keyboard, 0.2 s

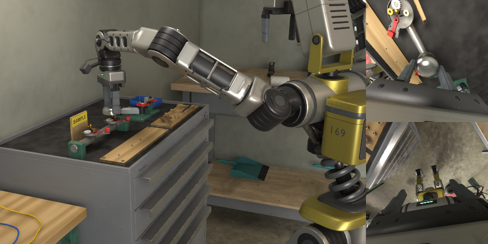R 308 154 1412, 0 100 0, 82 0 57, 110. L -220 362 1310, 0 100 0, -50 0 87, 57. Base. Camera 453, 0 30 95, 100 -1 0

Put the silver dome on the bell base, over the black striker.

L> f9 x10
